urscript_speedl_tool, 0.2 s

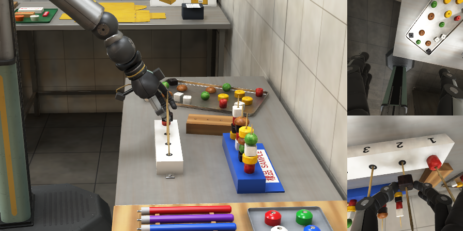R -18 612 1549, 53 84 11, -5 -10 99, 24, tips 0 -20 144, 23 106 126, 0 22 147, -23 33 146. L -41 312 2143, 0 100 0, 19 0 -98, 126, tips 0 76 145, 23 -74 147, 0 -74 147, -23 -74 147. Base. Camera 717, 0 37 93, 100 0 0

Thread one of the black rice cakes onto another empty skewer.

speedl(in_tool([0.060, -0.008, 0.100, 0.00, 0.00, 0.00]), a=5) # right
rq_move(235) # right
set_thumb([0.000, 0.000, 0.000]) # right
set_index([0.000, 0.000, 0.000]) # right
set_middle([0.000, 0.000, 0.000]) # right
set_ring([0.000, 0.000, 0.000]) # right
speedl(in_tool([0.000, 0.000, 0.000, 0.00, 0.00, 0.00]), a=5) # left
rq_move(0) # left
set_thumb([0.000, 0.000, 0.000]) # left
set_index([0.000, 0.000, 0.000]) # left
set_middle([0.000, 0.000, 0.000]) # left
set_ring([0.000, 0.000, 0.000]) # left
set_base([0.000, 0.000, 0.00])
